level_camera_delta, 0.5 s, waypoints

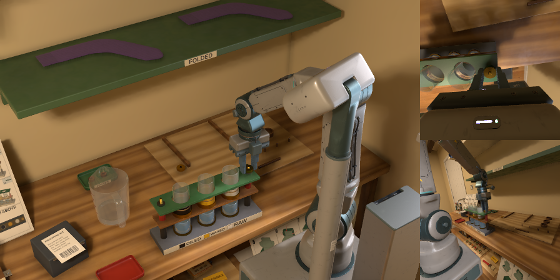R 102 1152 1396, 0 100 0, 89 0 46, 28. Base. Camera 1328, -1 60 80, 100 1 0

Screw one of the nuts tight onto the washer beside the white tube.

R500499500500608500472 B500500500
